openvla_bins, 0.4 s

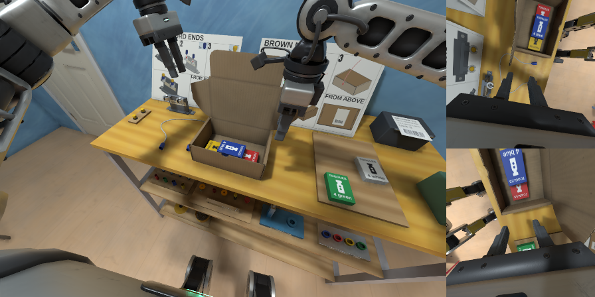R 141 -50 367, -1 68 73, 34 -69 64, 50. L -129 -221 428, 23 73 65, -34 68 -65, 32. Base. Head 12 47. Camera 399, 0 -68 -73

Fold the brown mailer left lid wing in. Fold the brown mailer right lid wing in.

177 110 113 139 106 149 95 154 119 136 128 128 128 74 128 128 128 128 128
